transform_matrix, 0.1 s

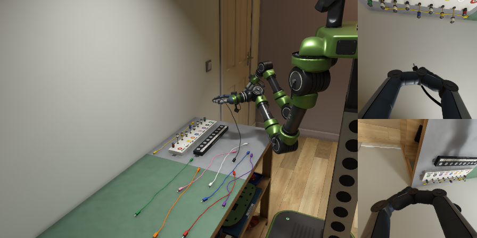R 556 -402 1006, 50 36 -79, -29 93 24, 0, tips 0 -18 145, 12 -22 98, -12 20 147. L 596 -11 1075, 98 3 -19, -3 100 3, 0, tips 0 10 146, 12 21 97, -12 -10 144. Base. Camera -52 1424 1624, 50 -78 -39, -85 -52 -7
right matrix: -0.817 -0.286 0.500 0.556 -0.107 0.928 0.356 -0.402 -0.566 0.238 -0.789 1.006; gripper: 0.000; thumb: 0.000 -0.018 0.145; index: 0.012 -0.022 0.098; middle: -0.012 0.020 0.147
left matrix: -0.194 -0.028 0.981 0.596 0.020 0.999 0.032 -0.011 -0.981 0.025 -0.194 1.075; gripper: 0.000; thumb: 0.000 0.010 0.146; index: 0.012 0.021 0.097; middle: -0.012 -0.010 0.144
base: 0.000 0.000 0.000

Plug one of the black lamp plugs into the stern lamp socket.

right matrix: -0.817 -0.287 0.500 0.555 -0.108 0.928 0.356 -0.402 -0.566 0.237 -0.789 1.006; thumb: 0.000 -0.017 0.145
left matrix: -0.342 0.057 0.938 0.627 0.171 0.985 0.002 -0.045 -0.924 0.161 -0.347 1.048; thumb: 0.000 0.001 0.142; index: 0.012 0.021 0.098; middle: -0.012 0.008 0.135
